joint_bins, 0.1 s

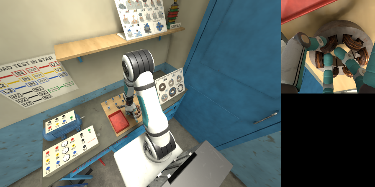R joints 6 30 129 0 21 68, 451 -41 80, 0 0 -100, 26 -96 0, 23, tips 0 -19 146, 113 -37 129, 12 16 147, -12 16 147, -113 -37 129. Torso joints 791. Base. Camera 8 143 885, 55 -37 -75, -56 -83 0

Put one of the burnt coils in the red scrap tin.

128 128 128 128 128 128 23 128 128 128 128 128 128 127 127 128 129 127 128 128 128 128 128 128 128 128
